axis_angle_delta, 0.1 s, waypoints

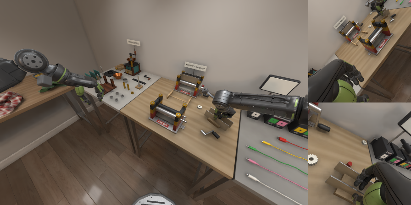R 546 -339 58, 0 -1 -100, 55 -84 0, 14, tips 15 32 124, 24 61 125, 6 60 125, -10 40 66, -21 39 59. L 451 306 231, -1 0 -100, -64 77 0, 30, tips 15 -24 125, 21 -69 126, 4 -69 126, -13 -69 122, -27 -71 109. Base. Camera 107 7 550, 74 6 -67, 8 -100 0

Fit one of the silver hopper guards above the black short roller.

right position: 0.0 0.0 -0.9; rotation: -0.16 0.57 0.80 0.1; gripper: 0.2; thumb: 0.0 0.4 0.0; index: 0.0 -0.8 0.0; middle: 0.0 -0.7 0.0; ring: 0.0 0.0 0.0; little: 0.0 0.0 0.0
left position: 0.0 0.1 0.0; rotation: -0.18 -0.84 -0.51 0.4; thumb: 0.0 0.0 0.0; index: 0.0 -0.1 0.0; ring: 0.0 0.1 0.0; little: 0.0 0.0 0.0
base: 0.0 0.0 0.0
